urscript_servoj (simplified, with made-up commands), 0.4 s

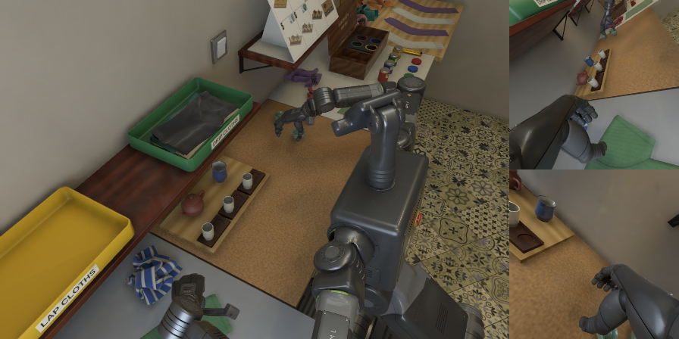R joints 84 88 -78 125 65 -54 37, 455 -350 78, 5 0 -100, 99 15 5, 64, tips 15 7 124, 21 86 125, 4 86 125, -13 87 121, -28 89 109. L joints 70 108 -63 117 132 -56 -57, 348 392 125, 6 -8 -99, -56 82 -10, 46, tips 15 -16 124, 21 -77 125, 4 -78 125, -13 -78 122, -28 -80 109. Torso joints 175. Base. Camera 13 690 1047, 35 -60 -72, -87 -49 0
right: servoj([1.4733, 1.5299, -1.3535, 2.1862, 1.1320, -0.9408, 0.6426])
right: rq_move(86)
right: set_thumb([0.015, 0.007, 0.124])
right: set_index([0.021, 0.086, 0.125])
right: set_middle([0.004, 0.086, 0.125])
right: set_ring([-0.013, 0.087, 0.121])
right: set_little([-0.028, 0.089, 0.109])
left: servoj([1.2258, 1.8875, -1.1015, 2.0455, 2.3074, -0.9845, -1.0020])
left: rq_move(133)
left: set_thumb([0.015, -0.016, 0.124])
left: set_index([0.021, -0.077, 0.125])
left: set_middle([0.004, -0.078, 0.125])
left: set_ring([-0.013, -0.078, 0.122])
left: set_little([-0.028, -0.080, 0.109])
set_torso([0.175])
set_base([0.000, 0.000, 0.0000])

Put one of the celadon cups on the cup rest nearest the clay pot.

right: servoj([1.4236, 1.6366, -1.3663, 2.0668, 1.2879, -0.8040, 0.3810])
right: rq_move(79)
right: set_index([0.021, 0.087, 0.125])
right: set_middle([0.004, 0.087, 0.125])
right: set_ring([-0.013, 0.088, 0.121])
right: set_little([-0.027, 0.090, 0.109])
left: rq_move(132)
left: set_thumb([0.015, -0.017, 0.124])
left: set_middle([0.004, -0.077, 0.125])
set_base([0.000, 0.000, -0.0002])
